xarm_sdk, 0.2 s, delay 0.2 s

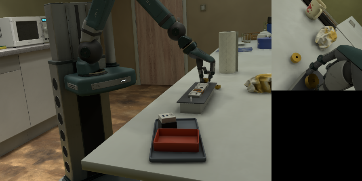R 451 331 59, 0 0 -100, 78 62 0, 4, tips -2 33 125, 31 60 126, 6 44 71. Base. Camera 1216 -565 318, -80 55 -24, 58 81 -8
arm.set_servo_cartesian([451.4, 330.9, 59.2, -179.9, 0.0, 128.6])
arm.set_gripper_position(34)
arm.move_thumb(-2.3, 33.0, 124.7)
arm.move_index(31.0, 59.9, 126.3)
arm.move_middle(6.4, 43.6, 71.0)
base.move(0.0, 0.0, 0.0)

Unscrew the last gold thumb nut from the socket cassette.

arm.set_servo_cartesian([451.3, 330.8, 58.8, -179.8, 0.0, 128.7])
arm.set_gripper_position(161)
arm.move_thumb(11.9, 22.4, 124.8)
arm.move_index(17.3, 69.2, 125.4)
arm.move_middle(6.3, 43.6, 70.3)
